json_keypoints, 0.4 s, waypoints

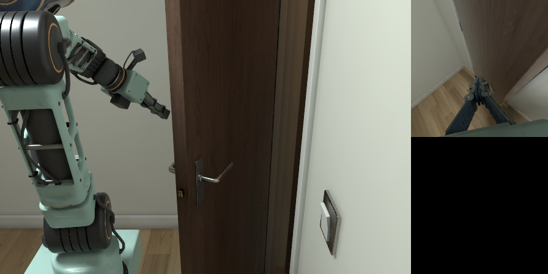R 139 392 1211, 48 56 -67, 81 -58 10, 0. Camera 291 -582 1584, -3 91 -42, 100 3 -2
{"arm": {"points": [81.6, 324.5, 1291.4, 131.2, 397.9, 1209.9, 147.4, 386.4, 1211.8]}}

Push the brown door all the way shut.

{"arm": {"points": [112.7, 310.2, 1290.4, 166.2, 382.4, 1210.2, 181.9, 369.9, 1211.9]}}
